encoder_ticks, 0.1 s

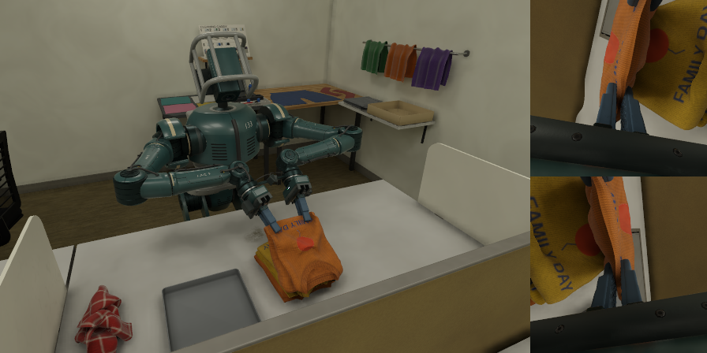R joints 90 35 -94 122 33 -76 0, 516 -53 151, 81 18 -56, 57 1 82, 8. L joints 90 34 -92 122 -146 77 1, 516 53 152, 80 -17 -57, -58 0 -82, 7. Torso joints 259. Base. Camera 1157 -436 706, -78 43 -46, 48 88 0
3076,2441,983,3439,2423,1180,2053,8,3069,2438,996,3436,383,2928,2056,7,259,0,0,2048

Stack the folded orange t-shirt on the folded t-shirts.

3050,2443,963,3466,2360,1166,2084,5,3044,2441,974,3466,315,2941,2091,4,262,0,0,2048
